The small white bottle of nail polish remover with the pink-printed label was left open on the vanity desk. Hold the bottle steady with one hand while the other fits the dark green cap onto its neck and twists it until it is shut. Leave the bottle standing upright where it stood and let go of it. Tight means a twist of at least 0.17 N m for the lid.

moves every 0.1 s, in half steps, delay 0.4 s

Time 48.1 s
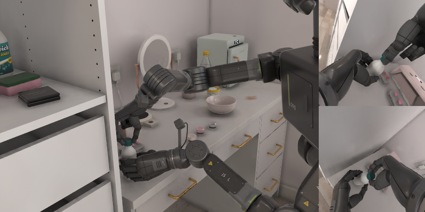C522 R472620475500600500403500524017t506530623i524559624m506565626r490542557l478542551e529592538 L473636475432531567570500571041t514482624i521427626m504426626r488428622l473431609e578647410

R503498501500468500500t500499500i500501500m500501500 Lt506458485
R502498503500460500500t500499500i500501500m499501500
R502496503500460500500t500498500i500502500m500501500
R501494502500464500500t500498500i500502500m500502500
R503488501500470500500t503493500i500508500m500506499r500499502l500499501
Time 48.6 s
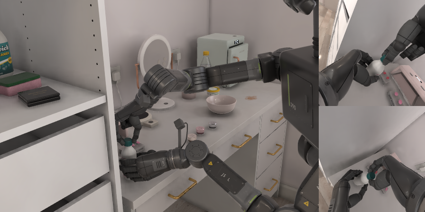C522 R472620475500600500401500515020t506528623i524560624m506566626r490542556l478542551e530592541 L473636475432531567570500571040t515482624i521427626m504426626r488429622l473431609e578647410

R503478501500478500500t506495501i500510501r500497503l501497503e500486516
R503466501500484500500t506498501i499509501m500502500r500498506l501498505 Lt502471492i499516496m500509498r500504499
R502460499500490500500t505496501i499507501m501503500 Lt500493499i500504499m500502499r500501500
R503458501498492504500r500500503l500500503 Lt499501500i500499500m500499500r500499500l500499500
R507460500494494513500t502492500i500506500m500507500r500500502 Lt499501500i500499500m500498500r500498500l500498500
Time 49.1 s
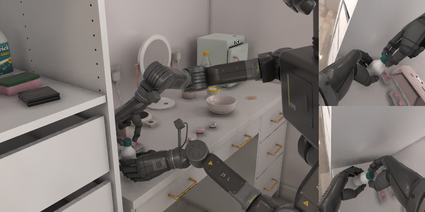C522 R472618475500600500401500489032t509523623i525568625m506572625r490541558l478540552e530592546 L472636474431531566569500572040t516482624i521427625m504426626r488429621l473431609e578647411

R512462505491494524500i500505500r500500502l500500502 Lt500501500i500498500m500498500r500497500l500497500
R517466506489494529500t501496500m500504500r500500502 Lt500501500i500498500m500497500r500497500l500497500
R522466510489494532500r500500502l500500502 Lt500506499i500493500m500494500r500493500l500491500
R530468512487492533500r500500502 Lt499510500i500489500m500489500r500488500l500485500
R537470516486492531500 Lt499508500r500488500l500486500
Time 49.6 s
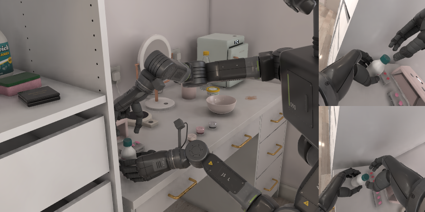C522 R472609476493600497402492482047t514516624i524578626m506578626r490540563l478539557e530589550 L472636474431531566569500572046t516485624i521425626m504424626r488427622l472429609e578647411

R543472519488492530500l501500501 Lt500504500i500495500m500495500
R545476518488494528500e519514553 L503496498l500497500
R539482515492496523500 L512496489t500503500i500496500m500496500r500495500l501498500
R529488511493496516500 L521492481r500496500l500497499
R516492504 L533490469l500497499
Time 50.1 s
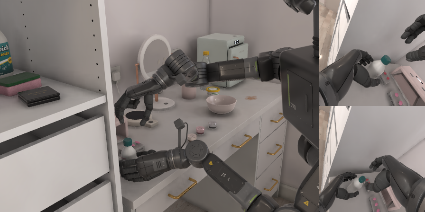C522 R478602478467594486409465479050t514514624i524579626m506579626r490540566l478539559e534594562 L472636474431531566569500572066t515494624i521413626m504413626r488414622l472412609e578647411

L541484463e524502458
R502496499 L547478454e528498449
L549470453e527496447
L550466455e526494450
L545466458
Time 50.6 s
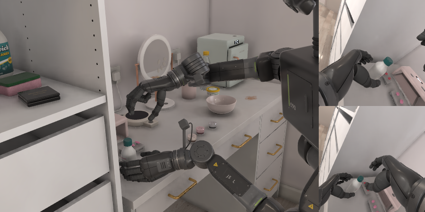C522 R483599481457588481414454478050t515514624i524579626m506579626r490540566l479539560e537596569 L479634468431531566569500572072t515497624i521410626m504409626r488409622l472408608e582648406

L535468468
L525478479
L513486490
hold
hold
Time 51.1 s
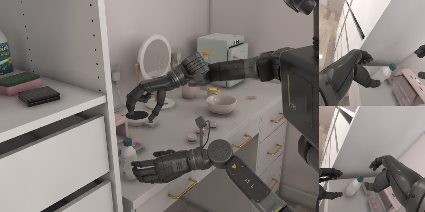C522 R483599480457588481414454478050t515514624i524579626m506579626r490540566l479539560e537595569 L488627459431531566569500572072t515497624i521410626m504409626r488409622l472408608e587647394

hold
hold
hold
hold
hold
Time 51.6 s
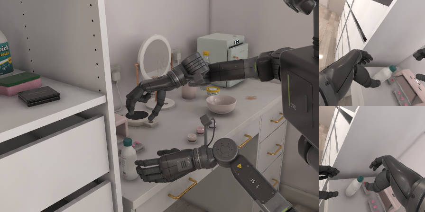C522 R483599480457588481414454478050t515514624i524579626m506579626r490540566l479539560e537595569 L489626458431531566569500572072t515497624i521410626m504409626r488409622l472408608e588646393

hold
hold
hold
hold
hold
